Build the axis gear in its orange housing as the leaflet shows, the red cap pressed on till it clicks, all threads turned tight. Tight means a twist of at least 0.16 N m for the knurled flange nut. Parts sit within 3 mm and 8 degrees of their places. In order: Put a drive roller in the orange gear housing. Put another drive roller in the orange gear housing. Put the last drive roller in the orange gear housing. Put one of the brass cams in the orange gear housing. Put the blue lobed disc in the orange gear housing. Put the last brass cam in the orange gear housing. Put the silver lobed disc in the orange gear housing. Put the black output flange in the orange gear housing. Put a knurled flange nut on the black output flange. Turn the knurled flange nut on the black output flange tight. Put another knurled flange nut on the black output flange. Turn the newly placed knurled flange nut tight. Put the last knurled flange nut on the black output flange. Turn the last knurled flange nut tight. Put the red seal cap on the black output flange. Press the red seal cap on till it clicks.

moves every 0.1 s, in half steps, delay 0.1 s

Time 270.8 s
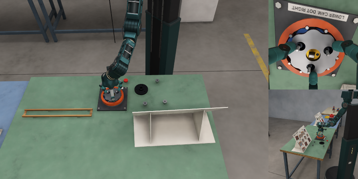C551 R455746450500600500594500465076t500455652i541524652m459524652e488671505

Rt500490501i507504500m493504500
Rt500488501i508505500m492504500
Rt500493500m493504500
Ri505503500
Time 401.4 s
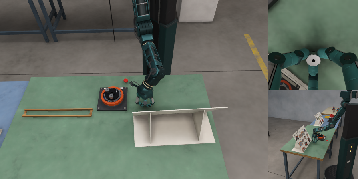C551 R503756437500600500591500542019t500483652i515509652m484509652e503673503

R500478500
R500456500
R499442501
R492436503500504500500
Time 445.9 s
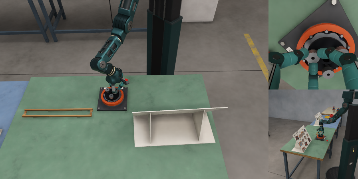C551 R461742453500600500404500472018t500482652i515508652m485509652e475662501

R501498501499558499500
R503498500500528500500
hold
hold
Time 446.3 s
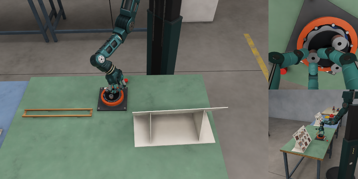C551 R461742453500600500400500508018t500482652i515509652m485509652e477668509

hold
R501498501500502500500t500518490i477486484m523486485
R501498501500516500500t500524486i470482477m529482478
R500498500500532500500m530482477
R500496500500550500500m530482477
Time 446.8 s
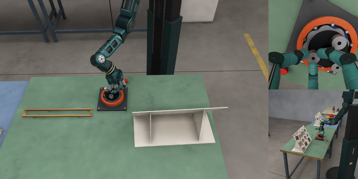C551 R461742453500600500401500512018t500482651i514508652m485509652e478669510

R501496501500566500500i470482477m530482477
R500496503500574500500m530482477
R500498503500572500500m530482477
R503498503497560500500
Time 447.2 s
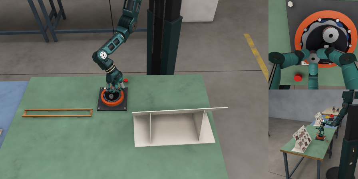C551 R461742453500600501416500554017t500484651i514508652m484509652e481673517

R504496504497544500500
R504498504500524500500
R504498501500510500500m532481476
hold
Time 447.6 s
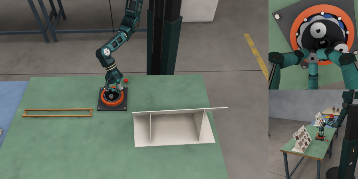C551 R460742453500600500437500578017t500482651i513508652m485509652e485676522

Ri471484478m530482477
R504498499500502500500
R504498499500512500500
R504498499501524501500
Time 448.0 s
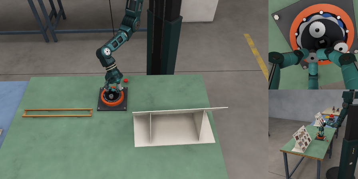C551 R460742453500600500439501579017t500482651i513508652m485508652e485676523

R504498499501536501500
R504498499500546500500m529482477
R503498497500542500500m529482478
R499498499500532500500i469482477m528482479
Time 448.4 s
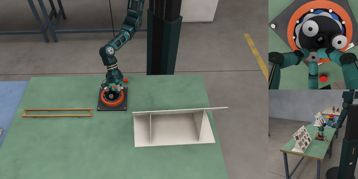C551 R461742453500600500459500591017t500483651i515509652m486508651e488678525

R497498500500518500500i468481476m527483479
hold
hold
Rt500516491i474485483m522487485
